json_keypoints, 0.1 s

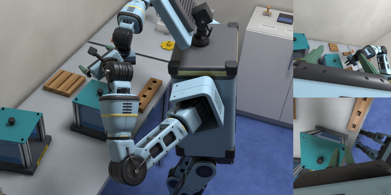R 350 -118 239, 0 0 -100, -95 -32 0, 18. L 377 197 530, 61 -74 -29, -63 -68 39, 110. Base. Camera -10 1374 1325, 13 -77 -62, -98 -19 3
{"right": {"points": [350.1, -117.4, 359.3, 368.3, -111.7, 239.3, 332.3, -124.0, 239.3]}, "left": {"points": [303.4, 285.1, 564.5, 336.1, 152.9, 554.9, 417.6, 240.7, 504.3]}, "base": [0.0, 0.0, 0.000]}

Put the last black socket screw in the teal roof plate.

{"right": {"points": [366.9, -162.0, 350.9, 384.3, -150.7, 230.9, 350.3, -173.8, 230.9]}, "left": {"points": [304.1, 284.1, 564.8, 336.9, 152.0, 555.1, 418.3, 239.8, 504.6]}, "base": [0.0, -0.2, 0.000]}
